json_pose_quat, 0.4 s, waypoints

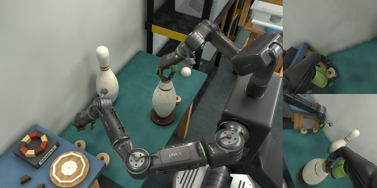R 390 -39 291, -1 0 -100, 90 43 -1, 7, tips 15 36 124, 24 57 125, 7 59 125, -10 43 56, -22 42 51. L 650 274 120, 0 0 -100, -94 -34 0, 34, tips 15 -22 124, 24 -71 125, 6 -71 125, -10 -40 66, -21 -39 59. Base. Camera 78 777 1128, 32 -59 -74, -88 -47 -1
{"right": {"position": [0.390, -0.039, 0.291], "rotation": [0.005, -0.532, -0.847, 0.002], "gripper": 0.007, "thumb": [0.015, 0.036, 0.124], "index": [0.024, 0.057, 0.125], "middle": [0.007, 0.059, 0.125], "ring": [-0.010, 0.043, 0.056], "little": [-0.022, 0.042, 0.051]}, "left": {"position": [0.650, 0.274, 0.120], "rotation": [0.000, -0.818, 0.575, 0.002], "gripper": 0.034, "thumb": [0.015, -0.022, 0.124], "index": [0.024, -0.071, 0.125], "middle": [0.006, -0.071, 0.125], "ring": [-0.010, -0.040, 0.066], "little": [-0.021, -0.039, 0.059]}, "base": [0.000, 0.000, 0.000]}

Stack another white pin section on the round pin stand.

{"right": {"position": [0.390, -0.039, 0.288], "gripper": 0.000, "thumb": [0.015, 0.047, 0.121], "index": [0.022, 0.050, 0.123], "middle": [0.007, 0.054, 0.123], "ring": [-0.011, 0.042, 0.056]}, "left": {"position": [0.650, 0.274, 0.121], "middle": [0.006, -0.072, 0.125], "ring": [-0.010, -0.040, 0.065]}}
